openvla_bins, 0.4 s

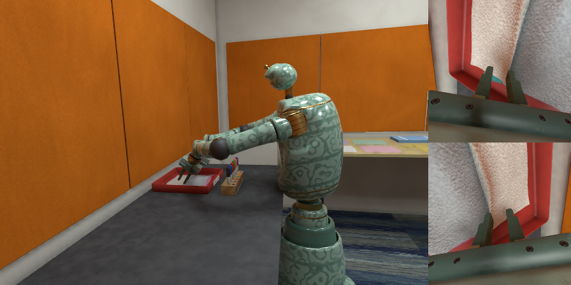R -124 167 1679, -48 83 28, -85 -52 11, 25. L -168 199 1503, -47 83 29, 84 52 -13, 25. Base. Camera 493, -5 -98 -17

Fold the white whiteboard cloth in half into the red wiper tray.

138 102 121 128 128 128 97 139 103 121 128 128 128 97 128 128 128
